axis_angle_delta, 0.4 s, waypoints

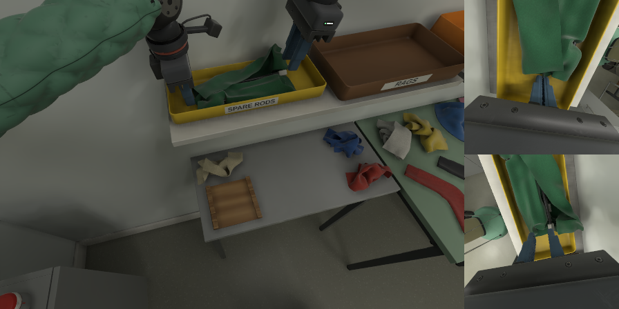R 799 7 457, 5 17 -98, 100 1 6, 25. L 799 237 397, 0 -7 -100, -100 -2 0, 2. Base. Camera 417 211 748, 52 -9 -85, -21 -98 -3

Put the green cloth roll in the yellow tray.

right position: 0.0 0.0 0.0
left position: 0.1 0.0 0.6; rotation: -0.33 -0.94 -0.01 1.3; gripper: 0.2
base: 0.0 0.0 0.0
